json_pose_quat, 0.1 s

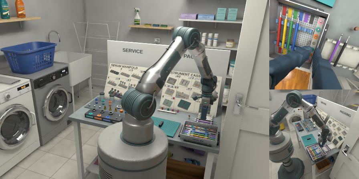R 573 -13 87, -6 -4 -100, 87 49 -7, 9. Base. Camera -596 -723 786, 59 71 -37, 77 -63 2
{"arm": {"position": [0.573, -0.013, 0.087], "rotation": [0.017, -0.502, -0.864, 0.031], "gripper": 0.009}, "base": [0.000, 0.000, 0.000]}

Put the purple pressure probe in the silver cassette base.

{"arm": {"position": [0.624, 0.010, 0.076], "rotation": [-0.005, -0.502, -0.865, -0.010], "gripper": 0.010}}
